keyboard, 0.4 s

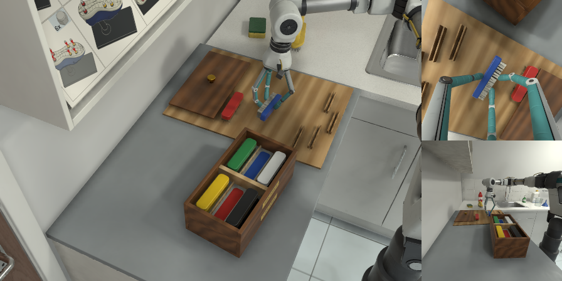R 172 1016 1076, -9 99 -5, -86 -6 50, 36, tips 0 -29 200, 18 12 199, -19 12 198. Base. Camera 1087, 0 74 67, 100 0 0

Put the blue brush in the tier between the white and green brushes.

> a1 r2 s1 k4 e11 j4 x15
